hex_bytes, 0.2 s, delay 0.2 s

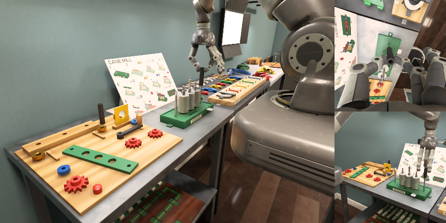R 174 164 1000, 4 100 -2, 90 -4 -43, 13, tips 0 -19 174, 30 94 176, 0 18 177, -30 94 176. Base. Camera 384, 0 37 93, 100 0 0

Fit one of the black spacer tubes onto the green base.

8027F8845800800800FFF800800800800800800800800800800800800800800800
